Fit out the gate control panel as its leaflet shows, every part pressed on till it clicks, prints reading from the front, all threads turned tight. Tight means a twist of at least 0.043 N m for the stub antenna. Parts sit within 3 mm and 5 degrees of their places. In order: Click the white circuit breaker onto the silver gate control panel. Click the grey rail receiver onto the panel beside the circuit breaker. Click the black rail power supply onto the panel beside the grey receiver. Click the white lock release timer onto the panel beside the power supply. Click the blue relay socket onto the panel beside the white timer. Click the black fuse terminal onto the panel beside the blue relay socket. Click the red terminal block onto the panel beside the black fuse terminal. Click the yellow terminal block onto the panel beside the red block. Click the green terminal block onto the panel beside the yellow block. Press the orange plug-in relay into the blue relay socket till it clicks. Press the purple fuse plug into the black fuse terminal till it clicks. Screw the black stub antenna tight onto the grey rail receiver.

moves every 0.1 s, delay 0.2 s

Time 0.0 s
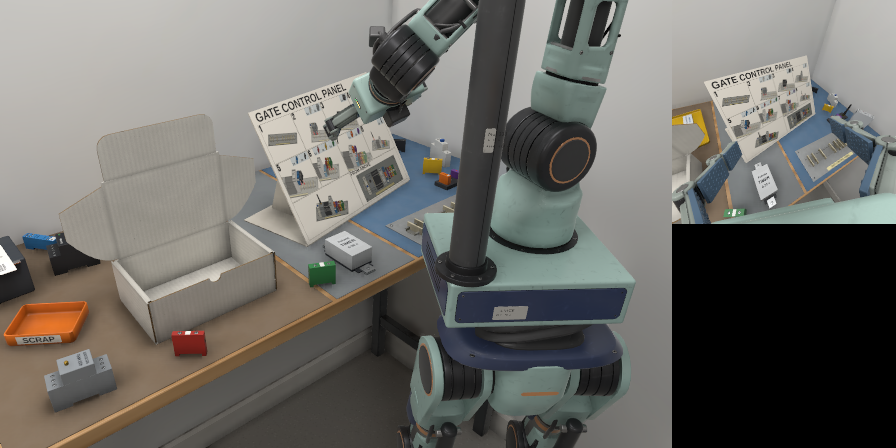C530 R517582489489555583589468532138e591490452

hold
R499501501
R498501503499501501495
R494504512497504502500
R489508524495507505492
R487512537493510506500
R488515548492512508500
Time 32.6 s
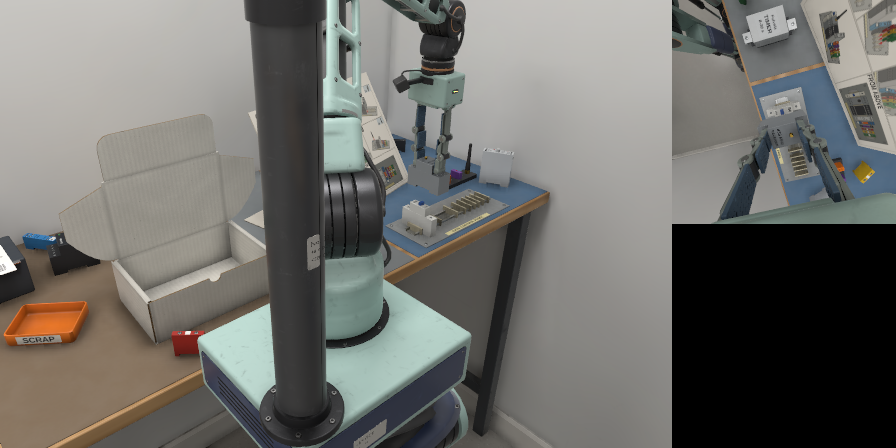C530 R552618520500600500435500576044e500517459

R501526500
R499513500500500500500
R499505500
R500501500
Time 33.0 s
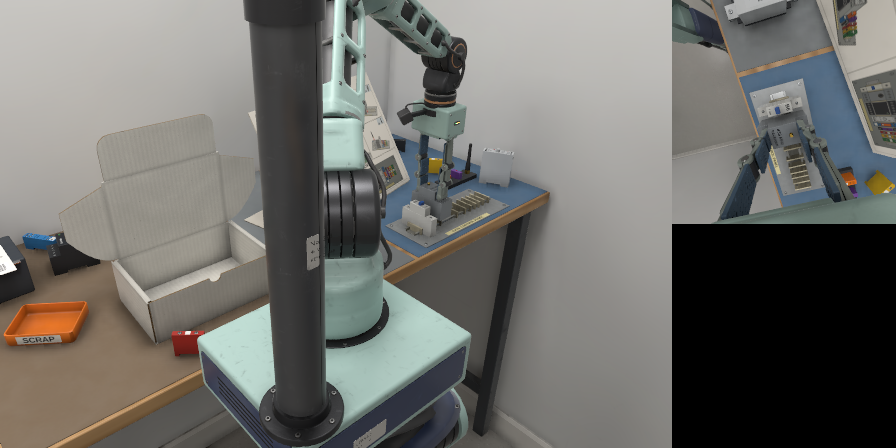C530 R554632521500600500435500576044e502521463

hold
R500500500
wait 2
R499500499
R498500499
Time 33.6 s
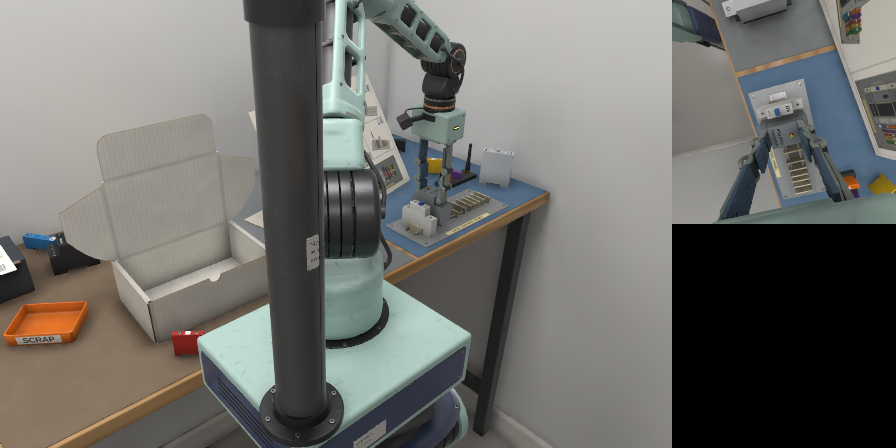C530 R554633521500600500435500576044e502522463

R498503499
R499506499
R500508500
R500508500
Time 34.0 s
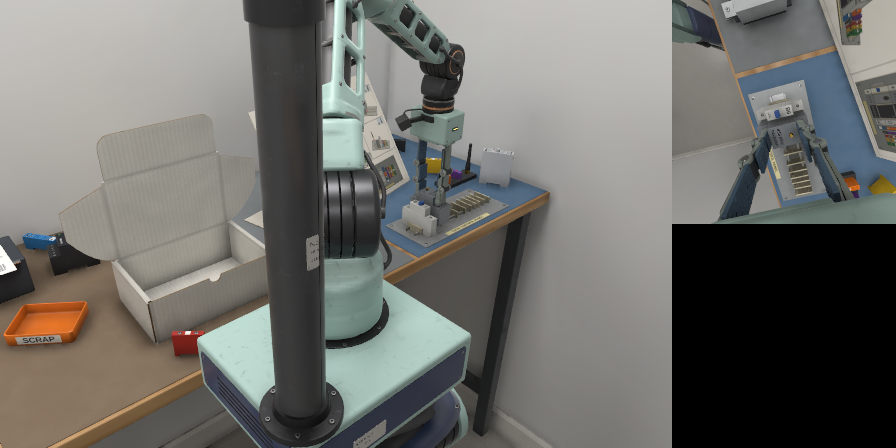C530 R553635520500600500435500576044e501522464

R500509500
R500510500
R500508500
R500507500
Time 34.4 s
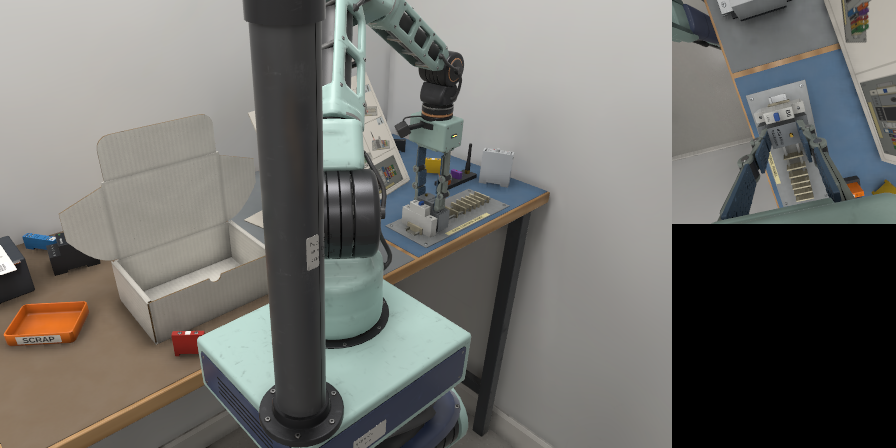C530 R553638521500600500435500576044e502523465

R500511500e498507505
R500515500
R500518500
R500521500
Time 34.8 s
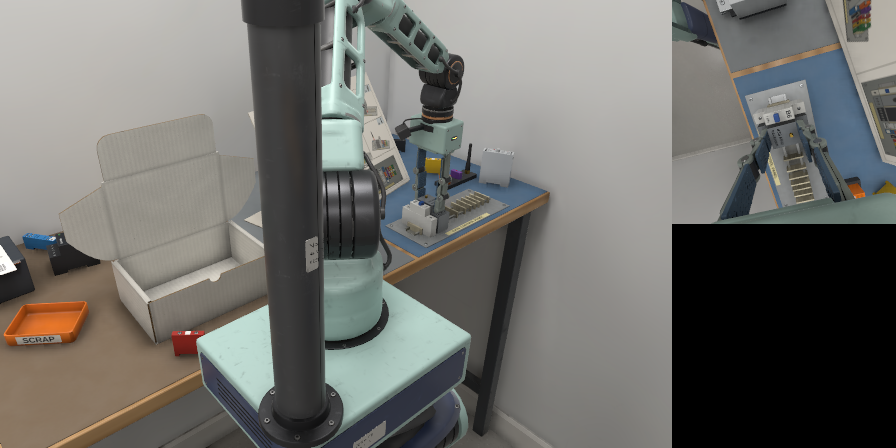C530 R553638520500600501436499576044e501524466

R500521500
R500520500
R500515500
R500509500
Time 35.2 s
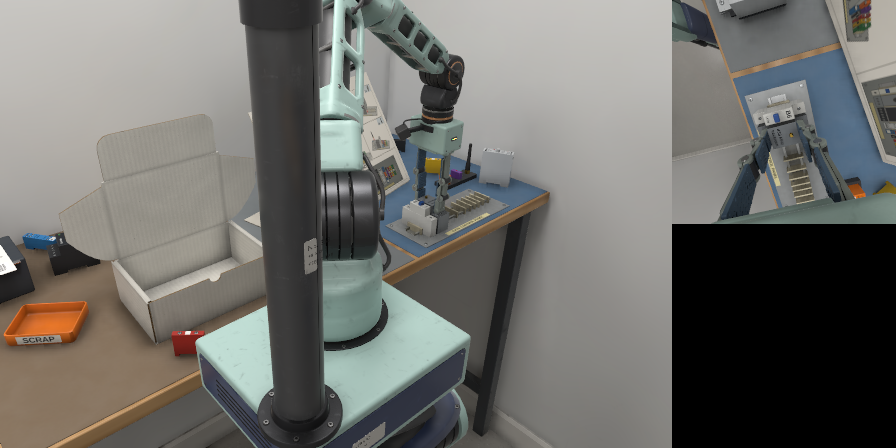C530 R553639520500600500436499576044e502525466

R500505500
R500502500
hold
hold
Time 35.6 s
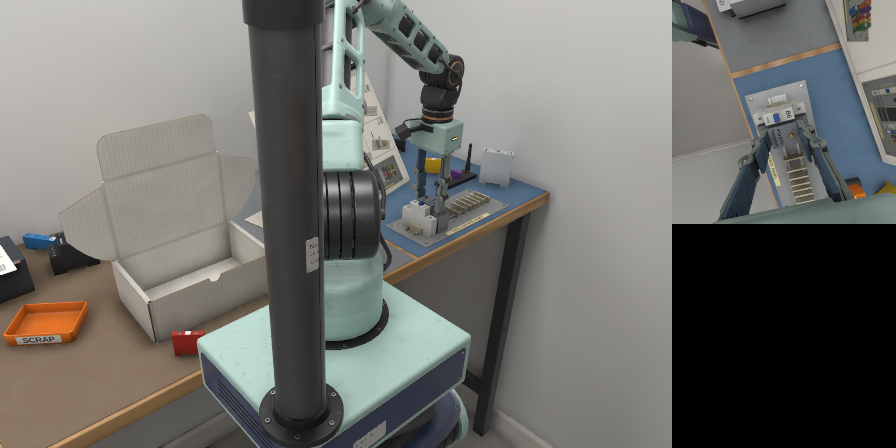C530 R553639520500600500436499576044e501524465

R500500500
R500499500
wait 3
R500499500499500500516
hold
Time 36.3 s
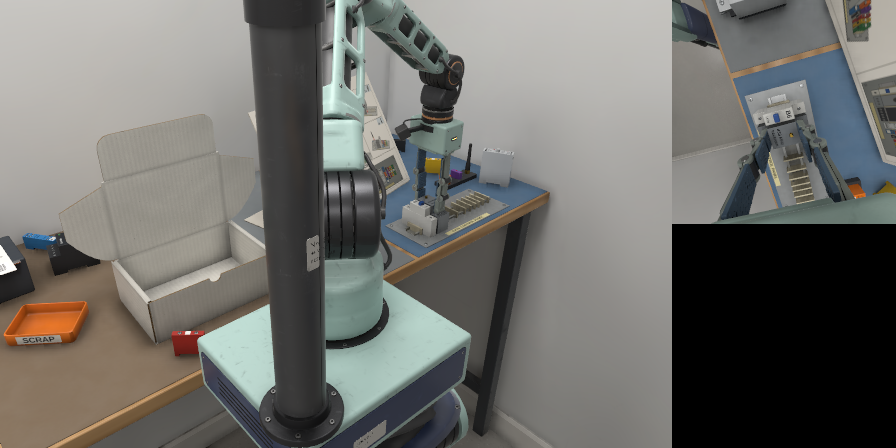C530 R553639520500600500436499576044e501524465

hold
hold
hold
hold
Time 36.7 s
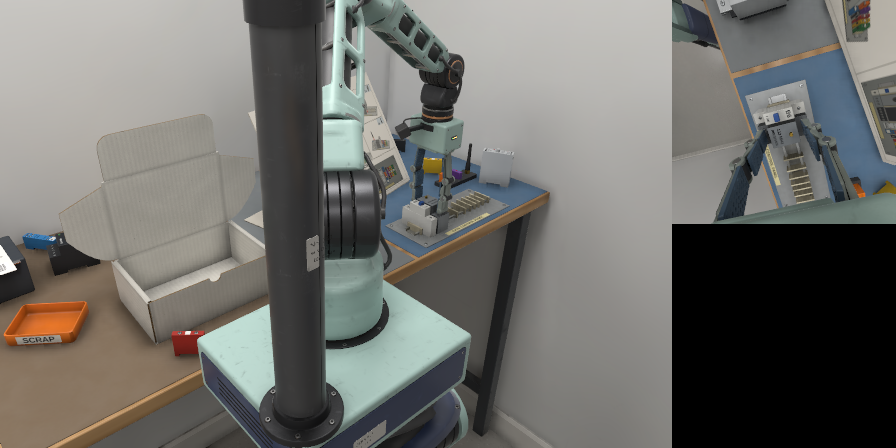C530 R553638521500600500436500576060e501524465

R500500500
R500499500
R499494500
R498488499
R491480498500496500500
R480472496500491500500
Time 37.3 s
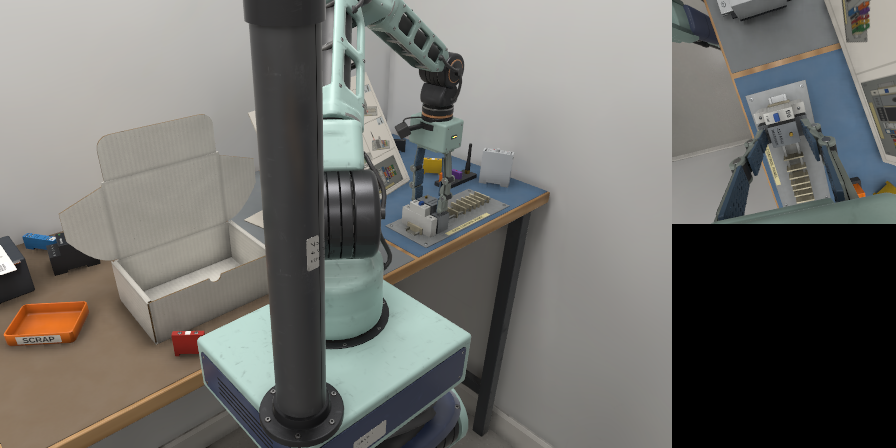C530 R553636521500600500436500576060e501523464

R467466494500487500500
R455464491500483500500
R450466490500480500500
R447466490499479500500
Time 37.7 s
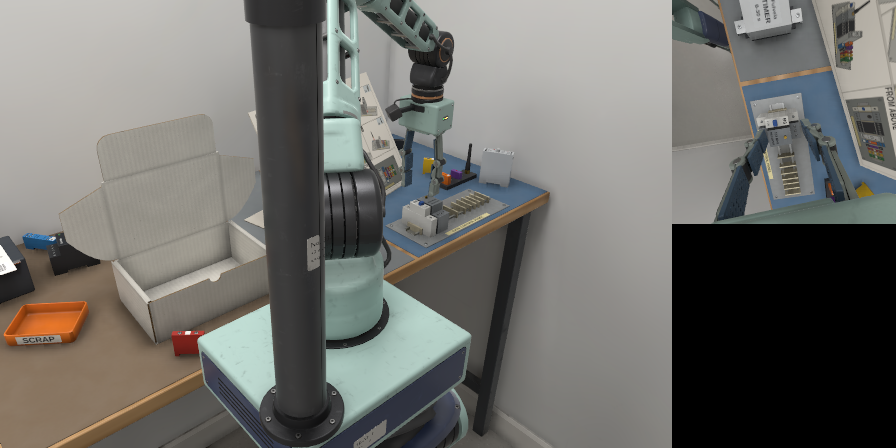C530 R542624518500600500425500566060e494512454

R447466490499479500503
R447466491499479500500
R447466490499479500500
R447466490499478501500
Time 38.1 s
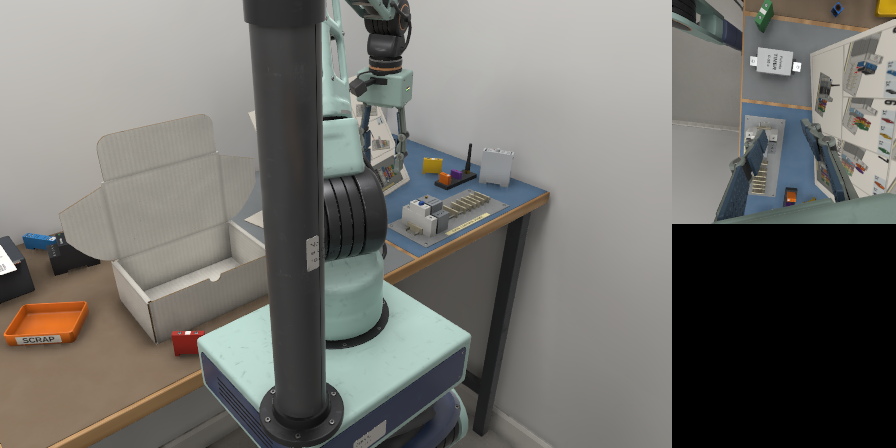C530 R520609514500600500408500540063e488502437

R446466490499478501500
R447467490499479500500
R446467490499479500500
R447466490499479501500
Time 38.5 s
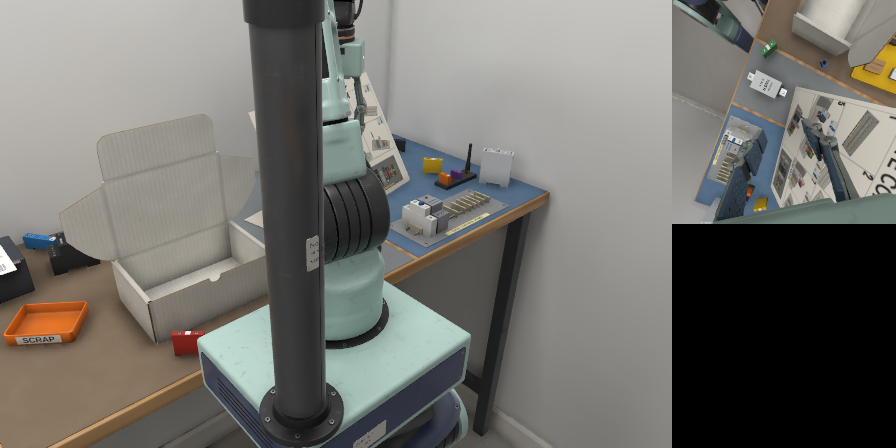C530 R497594509501600500400501508063e487497425

R448466491500479501500
R447467490500479501500
R446468489499479500500
R446470490499480500500
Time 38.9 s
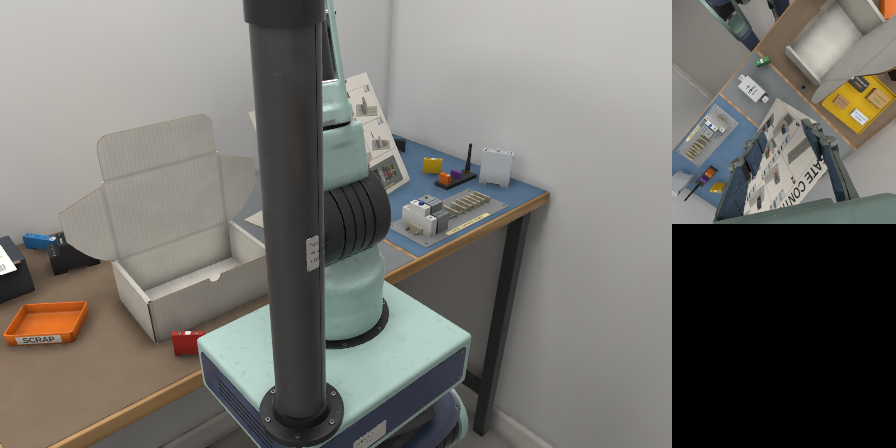C530 R474580504500600500403501477063e486495418

R447480491499484501500
R448495490499490501500
R448512490500494501500
R449526490e478506503
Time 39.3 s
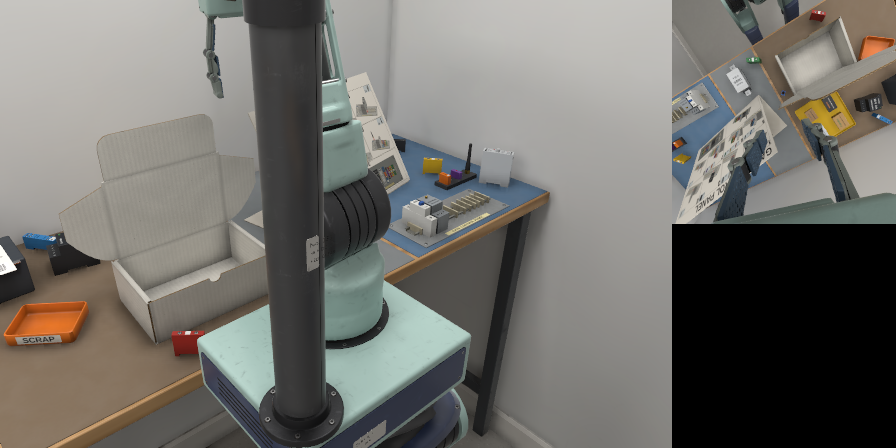C530 R451569500501600500412500452063e481496418

R450535490500499501503
R449539490
R449539490
R451538491
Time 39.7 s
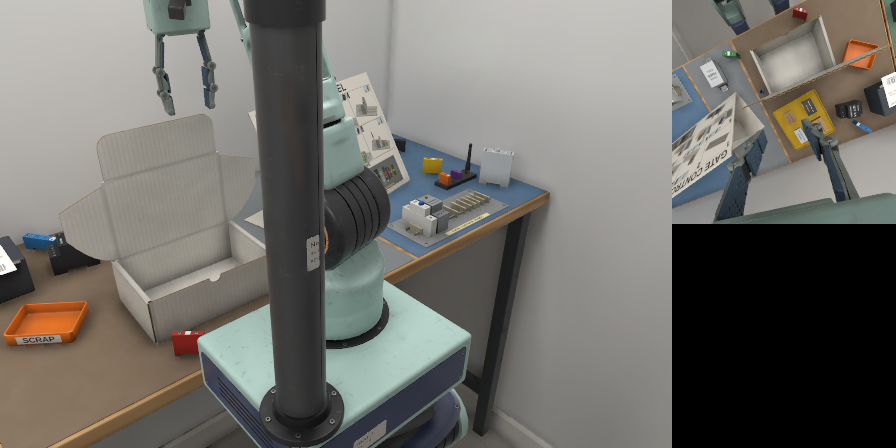C530 R429581495500600499415500448065e471499420

R450539490
R450539490
R451538490
R450538490
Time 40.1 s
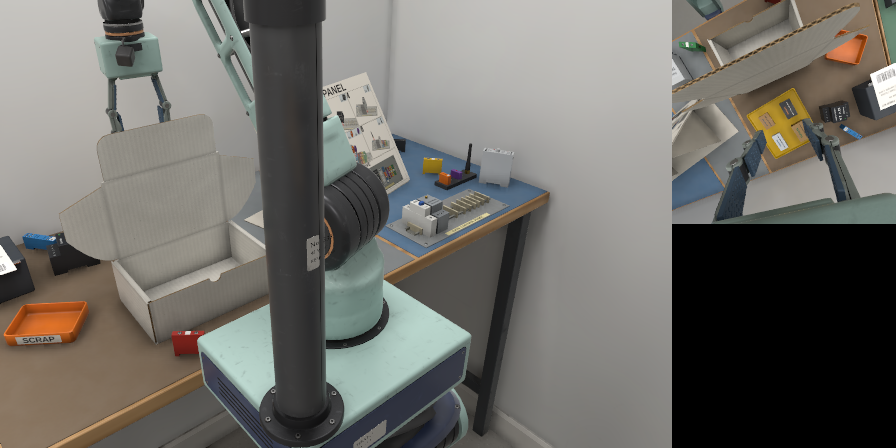C530 R407597490501600499414500448066e458507424

R450538490
R450539490
R454538491
R460536493
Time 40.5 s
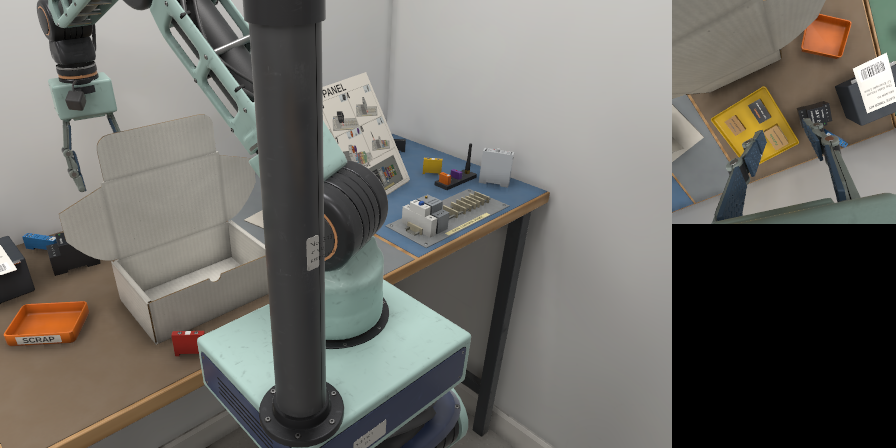C530 R386614485501600499414500448066e443519427

R471530495
R483523497
R493515499
R499507500
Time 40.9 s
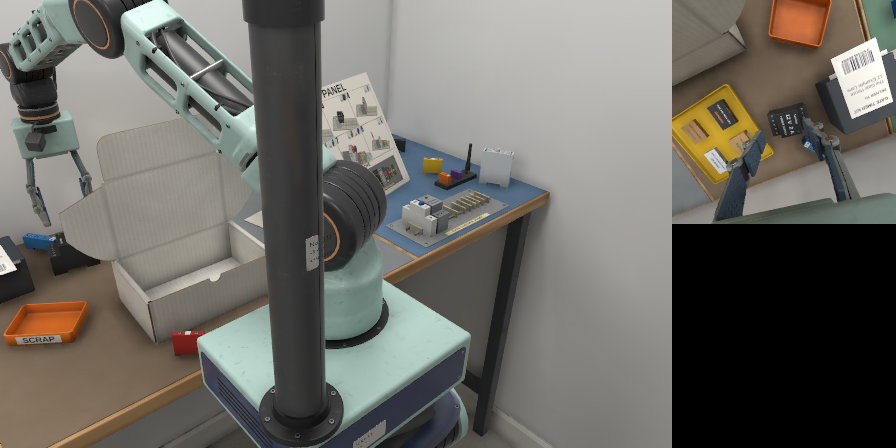C530 R371629482501600499414500448066e434531429

R500502501
hold
hold
hold
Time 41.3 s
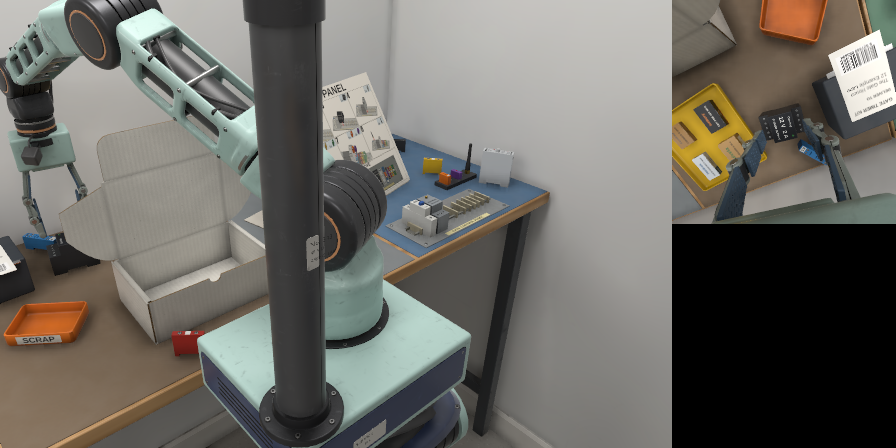C530 R370632482500600499414500448066e433532430

R501501500
R501503500
R501509501
R502514502500501500493
R502517502
